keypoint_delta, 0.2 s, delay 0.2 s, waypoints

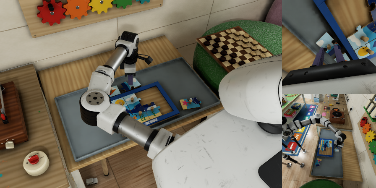R -33 863 821, 1 100 -1, 3 -1 -100, 32. Base. Camera 1635, 1 76 65, 100 -2 0

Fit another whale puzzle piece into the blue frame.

R500513500 B501499500
